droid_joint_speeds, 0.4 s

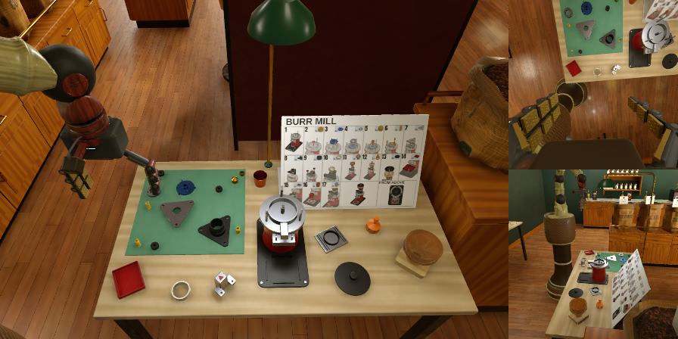R joints 47 3 19 100 0 58 -47, 380 -372 534, 0 0 -100, 0 -100 0, 132. Torso joints 411. Base. Camera -45 -665 1084, 67 3 -75, 3 -100 -1

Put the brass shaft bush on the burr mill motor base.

[0.00, 0.00, 0.00, 0.00, 0.00, 0.00, 0.00, 0.00, 0.000, -0.058, -0.148, 0.230]
